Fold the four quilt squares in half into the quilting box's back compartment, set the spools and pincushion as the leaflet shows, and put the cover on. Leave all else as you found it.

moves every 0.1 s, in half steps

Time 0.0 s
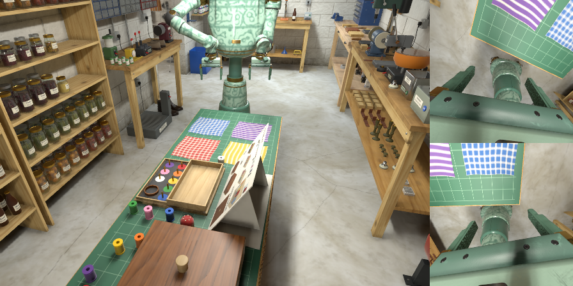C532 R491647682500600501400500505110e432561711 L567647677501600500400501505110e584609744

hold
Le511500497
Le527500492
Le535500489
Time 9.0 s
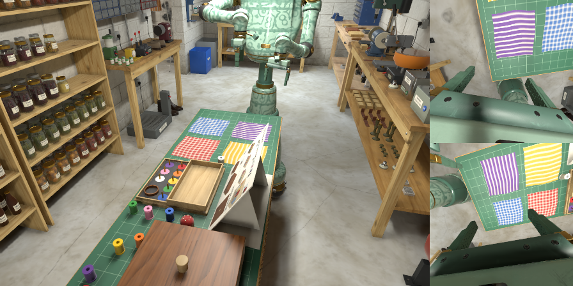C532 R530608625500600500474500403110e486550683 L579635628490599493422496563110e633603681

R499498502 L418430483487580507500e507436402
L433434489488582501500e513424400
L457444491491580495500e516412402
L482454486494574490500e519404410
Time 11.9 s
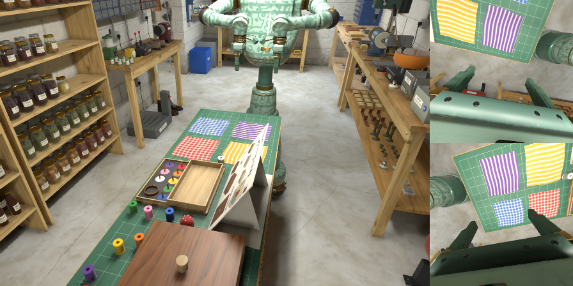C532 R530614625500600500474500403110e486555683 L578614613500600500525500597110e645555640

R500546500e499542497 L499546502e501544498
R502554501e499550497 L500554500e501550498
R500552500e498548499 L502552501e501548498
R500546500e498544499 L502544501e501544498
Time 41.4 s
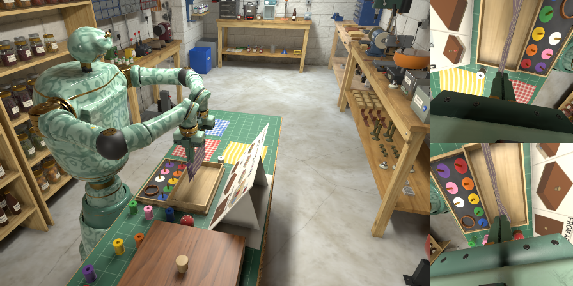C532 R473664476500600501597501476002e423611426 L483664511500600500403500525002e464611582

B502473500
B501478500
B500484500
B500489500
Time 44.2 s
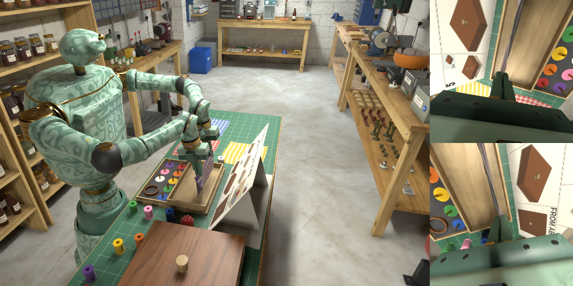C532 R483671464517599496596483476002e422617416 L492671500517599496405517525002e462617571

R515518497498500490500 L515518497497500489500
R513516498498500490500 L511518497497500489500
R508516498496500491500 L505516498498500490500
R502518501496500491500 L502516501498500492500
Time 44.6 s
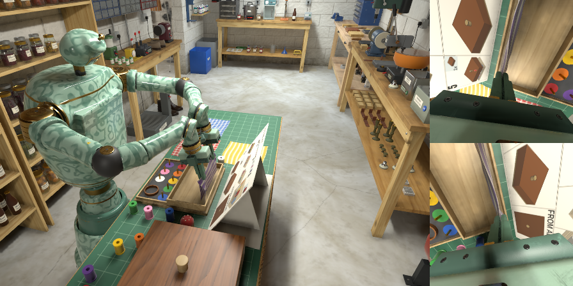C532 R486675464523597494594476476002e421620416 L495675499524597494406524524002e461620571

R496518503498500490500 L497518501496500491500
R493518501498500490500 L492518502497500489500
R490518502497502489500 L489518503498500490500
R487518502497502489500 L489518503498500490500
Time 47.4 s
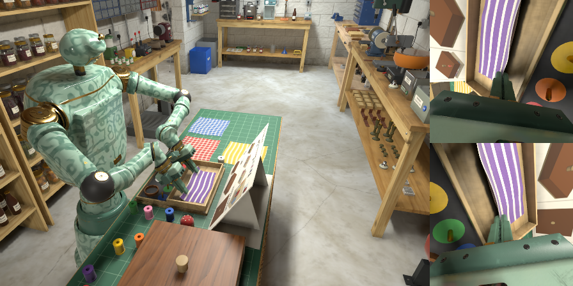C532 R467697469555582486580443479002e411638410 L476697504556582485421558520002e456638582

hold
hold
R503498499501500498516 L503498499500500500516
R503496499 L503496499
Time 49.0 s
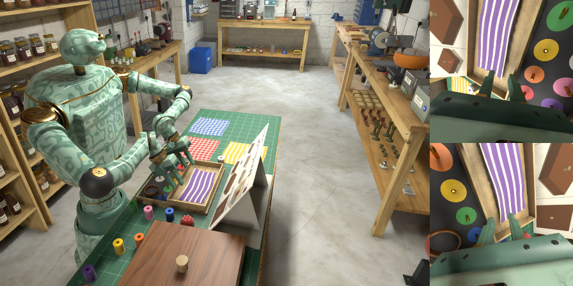C532 R460688471545588488586453478036e412634408 L469688506545588488415547522037e457633583

R471486507508500532500 L471486507509500530500
R468484508508500532506 L468486508510500532506
R468484510510500532500 L468484510509500534500
R468482510510500532507 L466482509509500534506
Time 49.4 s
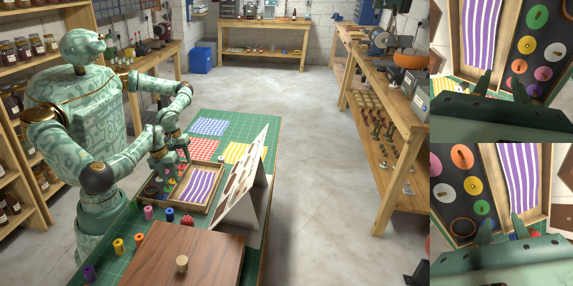C532 R453685472524597494594476476049e414628408 L462685508523597494406524524049e459628582

R468482510508500532500 L468482510508500532500
R470484509507500529506 L468484508507500529506
R473486508506500526500 L476486507507500524500
R479488505507500522500 L479488505507500520500
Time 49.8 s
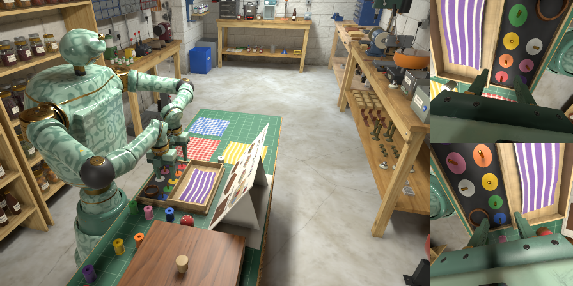C532 R447682474504600499597496475055e415624408 L457682509504600499403504525055e460624581

R487492502 L487492502502500513500
hold
R499498502499500502500
hold
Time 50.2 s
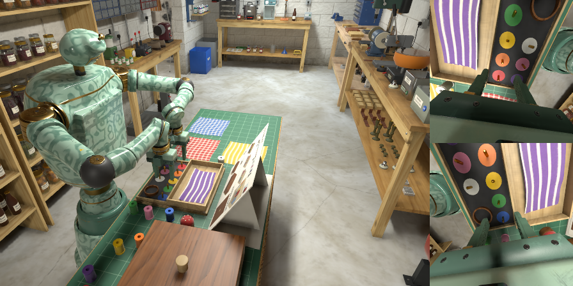C532 R446681474500600500597500475055e416623409 L456681509500600499403500525055e460623581

R500500500500500500500
hold
B500505500
B500513500
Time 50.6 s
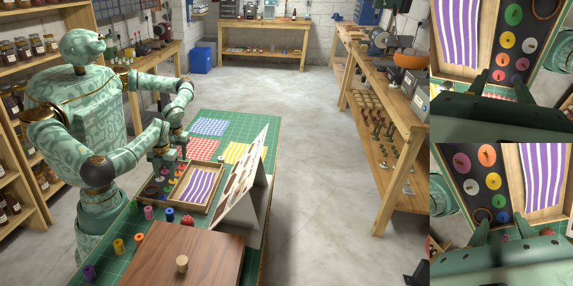C532 R447681475500600500597500475055e416623409 L456681510500600500403500525055e460623582

B500523500
L502500505500500500500 B499532500
B499541500
B499547500
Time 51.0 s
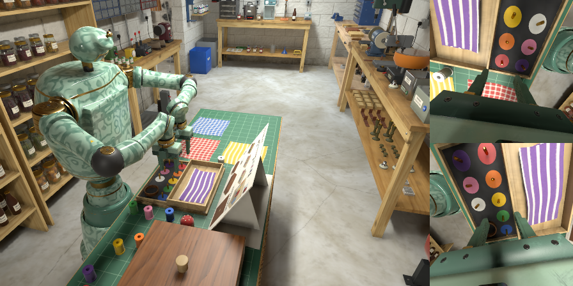C532 R450681489500600500597500475055e419623421 L459681524500600500403500525055e463623594

B499553500
L499500502 B499558500
B499560500
B499561500
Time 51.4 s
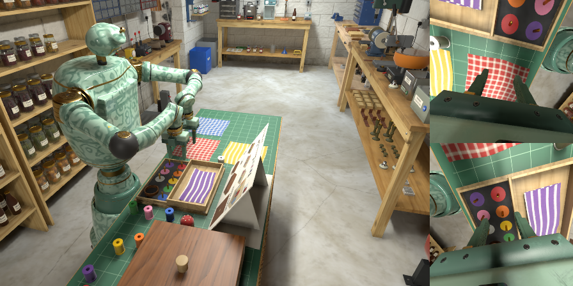C532 R456681513500600500597500475055e424623444 L465681548500600500403500525055e468623617

B499562500
B500560500
B500556500
B499551501
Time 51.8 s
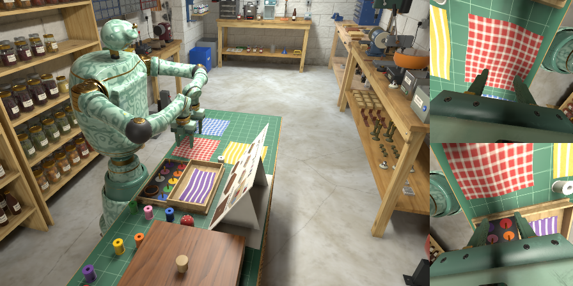C532 R462681536500600500597500475055e430623468 L471681572500600499403500525055e475623641

B499544500
B499537500
B500528500
B500520500
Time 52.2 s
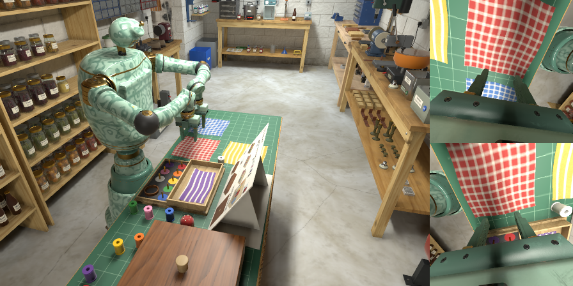C532 R465681551500600500597500475055e434623484 L474681586500600499403500525055e478623657

B500510500
hold
hold
hold
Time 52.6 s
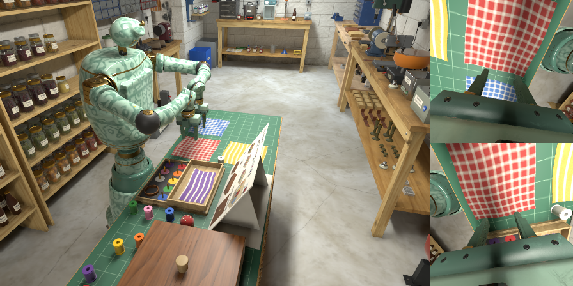C532 R465681551500600500597500475055e434623486 L474681587500600500403500525055e479623659

hold
R500516500 L502516501
R501532498 L504532497
R502542496 L506542497
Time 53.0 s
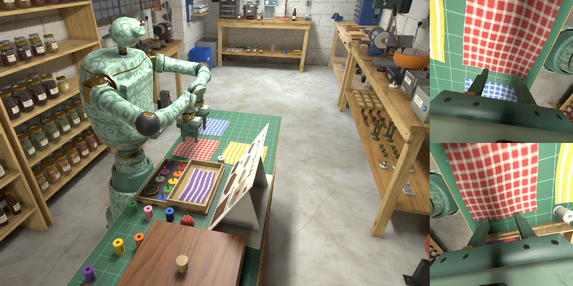C532 R465685551500600500597500475055e434626486 L475685587500600500403500525055e478626659

R502540496 L508540498
R502540496 L507540499
R502540496 L506538497
R502540496 L506540497
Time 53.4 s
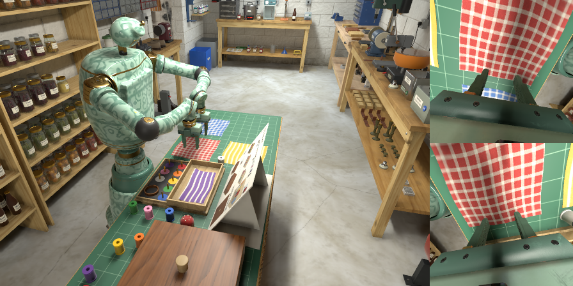C532 R466694551500600500597500475055e433631487 L477694586500600500403500525055e477631658

R499540497 L506540497
R500532500 L503532499
R500526500 L500524500
R500520500 L500518500
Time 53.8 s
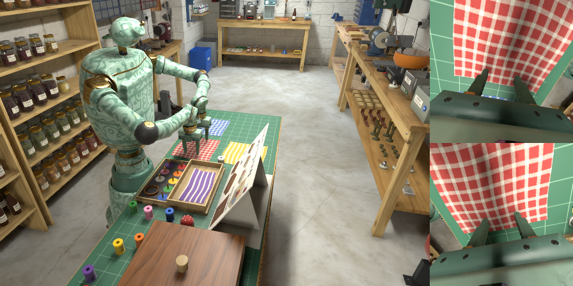C532 R466701550500600500597500475055e431636488 L477701586500600500403500525055e476636657

R500514500 L500514500
R500510500 L500512500
R498508499 L498510499
R498508499 L497506501
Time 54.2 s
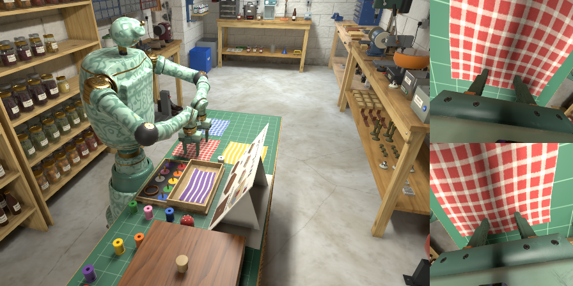C532 R466703550500600500597500475055e431638488 L477703586500600500403500525055e475638657

L499504502
R500504500
hold
hold
R500504500500500500494 L500504500500500500495
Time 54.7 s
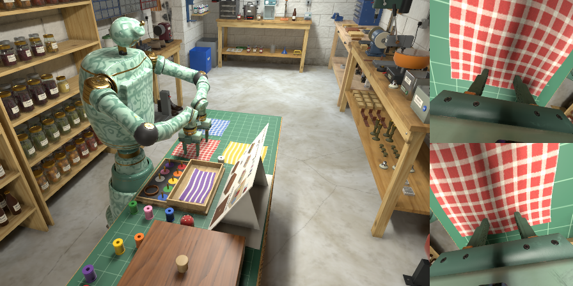C532 R466703550500600500597500475055e431638488 L477703586500600500403500525055e475638657

hold
hold
hold
R500504500500500500494 L500504500500498500494
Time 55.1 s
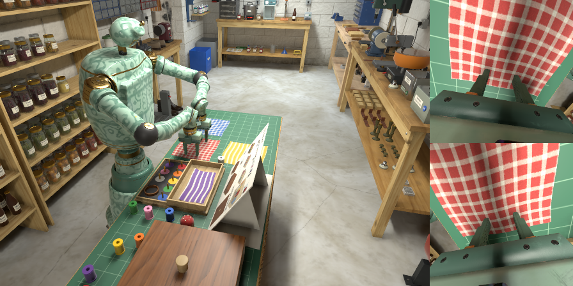C532 R466703550499600500597501475045e431638488 L477703586500600500403500525045e475638657

hold
hold
hold
R500504500501500498494 L500504500500500500494
hold
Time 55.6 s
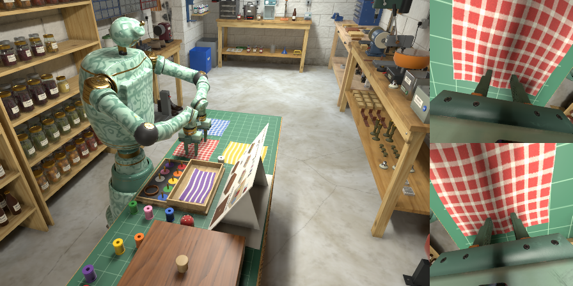C532 R466703551500600500597500475040e431638488 L477703586500600500403500525040e475638657

hold
hold
R501504498500500500495 L502504501500500500494
hold
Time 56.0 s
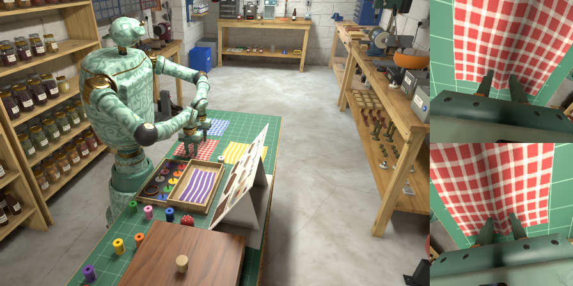C532 R466703551500600500597501475035e431638488 L477703586500600500403500525035e475638657

hold
hold
R501504498498500499494 L500504500500500500495
hold
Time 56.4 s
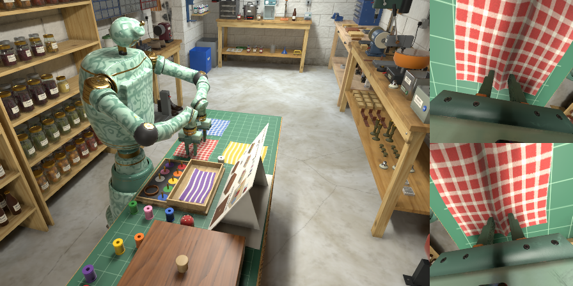C532 R466703551500600500597500475030e431638488 L477703586500600500403500525030e475638657

hold
hold
R501504498500500500494 L499504502500500500494
hold
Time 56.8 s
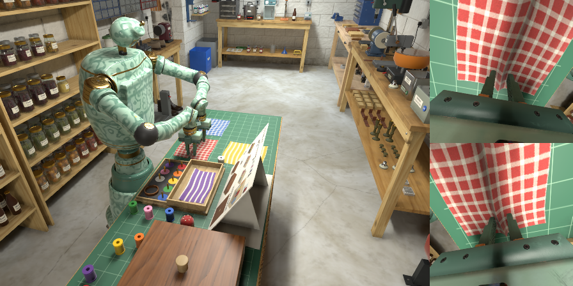C532 R466703551499600500597501475025e431638488 L477703586500600500403500525025e475638657

L502504501
hold
R500504500500500500495 L502504501500500500494
hold
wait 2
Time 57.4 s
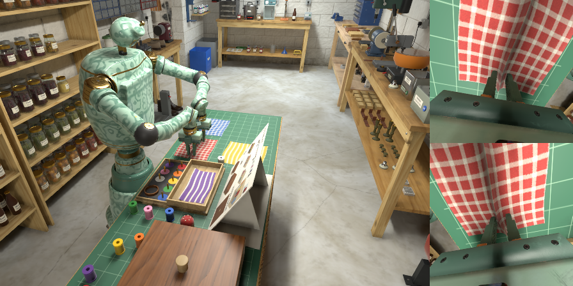C532 R466703551499600500597501475020e431638488 L477703586500600500403500525020e475638657

R500504500501500498492 L499504502500500500493
hold
R501504498500500500500
hold
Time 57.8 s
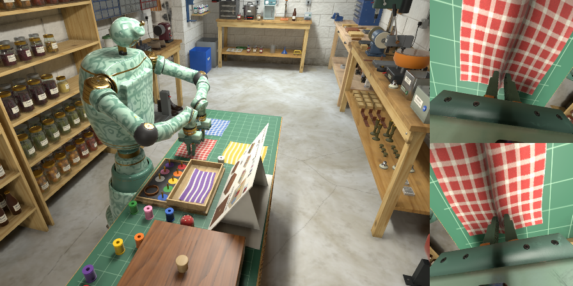C532 R466703551500600500597500475013e431638488 L477703586500600500403500525013e475638657

R501504498500500500493 L502504501500500500493
R501504498500500500494 L502504501500500500493
R500504500500500500495
L499504502500500500495
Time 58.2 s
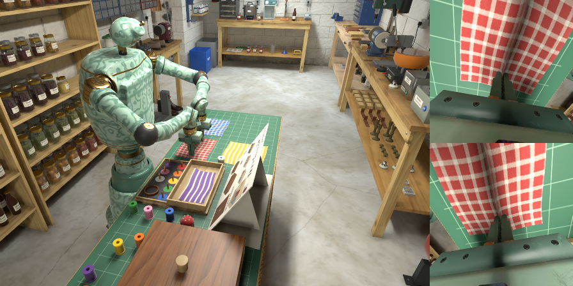C532 R466703551500600500597501475002e431638488 L477703586500600500403500525003e475638657

hold
hold
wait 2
R500498500 L499498502
R500490500 L499492502
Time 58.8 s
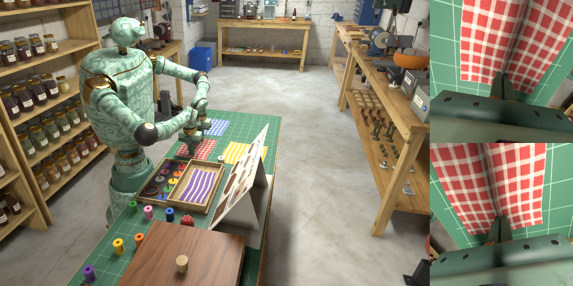C532 R466703551500600500597501475002e431638488 L477703586500600500403500525002e475638657

R500480500 L500480500
R498472499 L500472500
R498466499 L499464502
R500460500 L499458502
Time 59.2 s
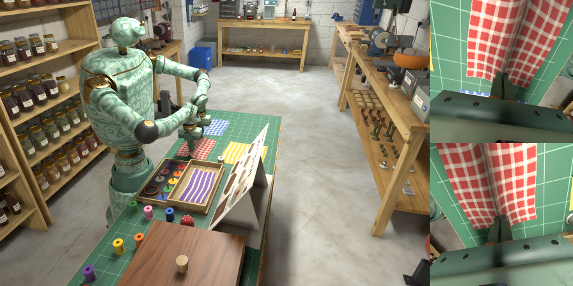C532 R466697550500600501597500475002e431635487 L477697586500600500403500525002e476634657

R500452500 L500452500
R498448499 L500450500
R500444500 L500446500
R503444499 L503444499
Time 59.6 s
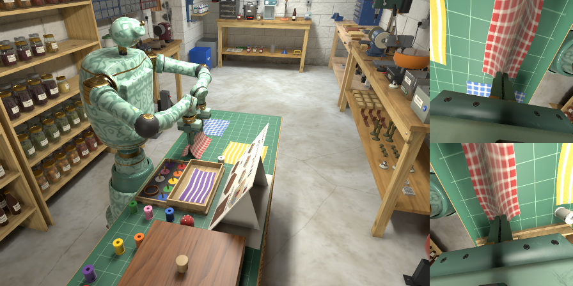C532 R467686550500600500597500475002e433627486 L477686586500600500403500525002e478627658

R511444497e507468499 L510442498
R516444495 L518442496
R527444492 L529444493e506470494
R537446490 L537448490
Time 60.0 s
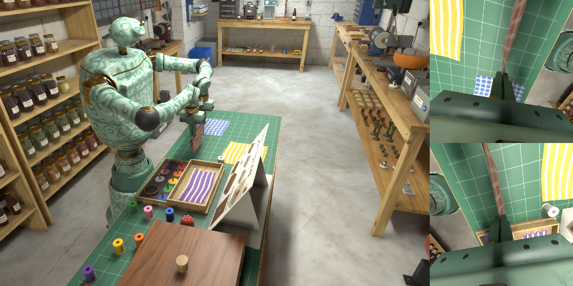C532 R471674549500600500597501475002e435620486 L482674585500600500403500525002e480620657

R548450487 L548452487
R556454485 L556456485
R560464482 L560464485
R561470483 L560470485
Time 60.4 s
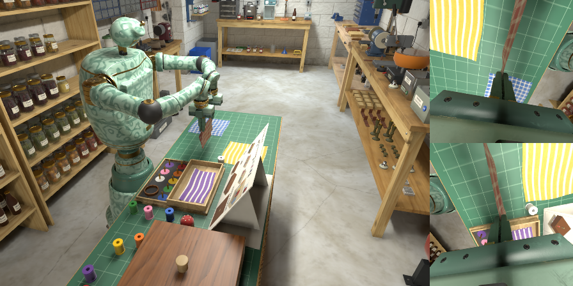C532 R483666546499600501597501475002e438614489 L494666582499600500403499525002e480614653

R553480485 L553478485
R545486488 L545484488
R529492493 L529492493
R516496495 L515498497
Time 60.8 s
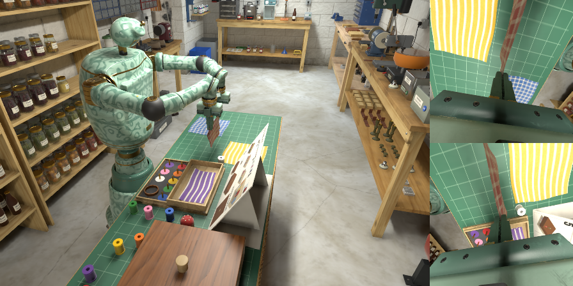C532 R491663544499600500597501475002e440613493 L502663579500600500403500525002e481613648

L507500499
hold
hold
hold
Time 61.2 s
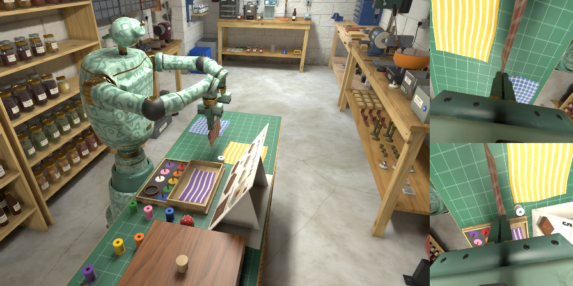C532 R492663544500600500597500475002e440613493 L503663579500600500403500525002e481613648

hold
hold
hold
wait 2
B500495500
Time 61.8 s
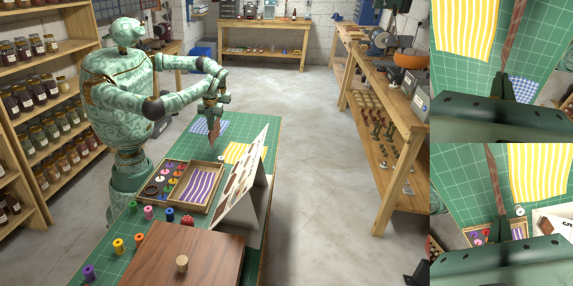C532 R492663544500600500597500475002e440613493 L503663579500600500403500525002e481613648

B500486500
B500476500
B501466500
B501457500
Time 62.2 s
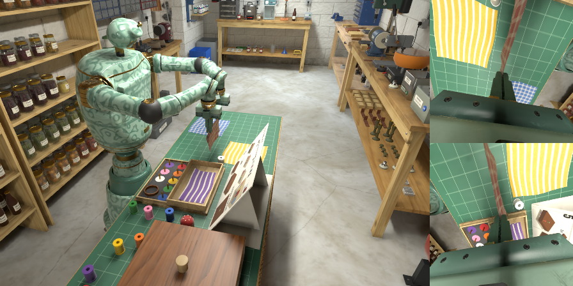C532 R490663535500600500597500475002e438613484 L501663571500600500403500525002e478613639

B501450500
B500444500
R496498498 B500440500
B501438500
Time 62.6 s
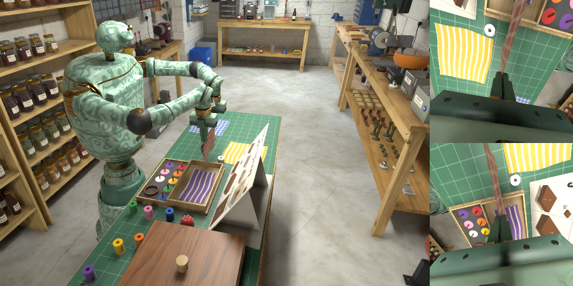C532 R484663513500600500597500475002e433613462 L495663549500600500403500525002e473613617

B501438500
B501438500
B501440500
B501444499
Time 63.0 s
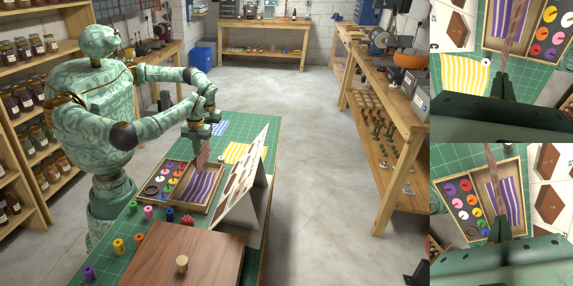C532 R478663488500600500597500475002e427613437 L489663523500600500403500525002e467613592

B500451499
B500458500
B501466500
B501476500
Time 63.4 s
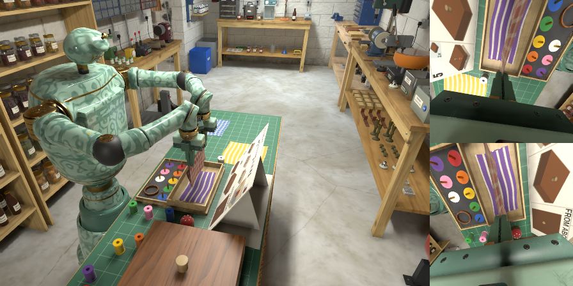C532 R474663470500600501597500475002e422613419 L485663505500600500403500525002e463613574

B500486500
hold
R498498504498500499500
R499498502
